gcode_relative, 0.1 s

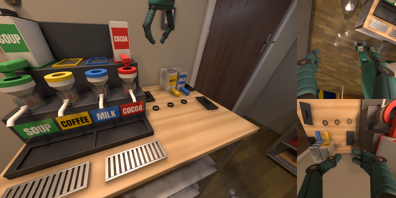R 515 -362 283, 16 -4 -99, 30 95 1, 26, tips 0 -21 144, 12 22 145, -12 22 145. L 265 339 361, 0 0 -100, 0 -100 0, 126, tips 0 75 145, 12 -74 147, -12 -74 147. Base. Head -38 31. Camera 179 -55 286, 67 -52 -52, -61 -79 0

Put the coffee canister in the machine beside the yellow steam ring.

T1 G91 G1 X-2.1 Y-13.1 Z-20.4 A0.0 B0.0 C0.0 S28.9
T1 M100 (thumb) 0.0 -8.9 3.3
T1 M100 (index) 0.0 6.5 1.6
T1 M100 (middle) 0.0 5.7 1.6
